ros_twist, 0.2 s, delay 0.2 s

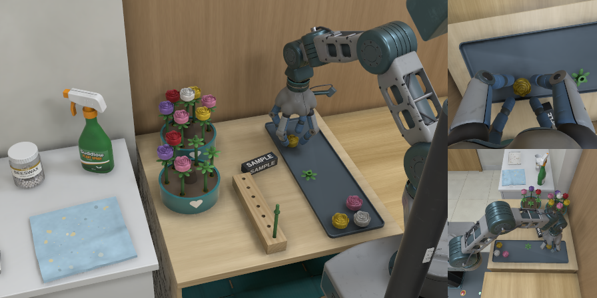R 638 61 44, 0 0 -100, -60 80 0, 50, tips 0 -35 157, 34 0 157, 0 34 158, -35 0 158. Base. Camera -561 643 1059, 74 -24 -63, -29 -96 2

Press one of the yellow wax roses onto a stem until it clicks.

twist: {linear: {x: -0.003, y: -0.001, z: -0.010}, angular: {x: 0.00, y: 0.00, z: 0.00}}
gripper: {position: 0.050}
thumb: {thumb_x: 0.000, thumb_y: 0.000, thumb_z: 0.000}
index: {index_x: 0.000, index_y: 0.000, index_z: 0.000}
middle: {middle_x: 0.000, middle_y: 0.000, middle_z: 0.000}
ring: {ring_x: 0.000, ring_y: 0.000, ring_z: 0.000}
cmd_vel: {linear: {x: 0.000, y: 0.000}, angular: {z: 0.00}}
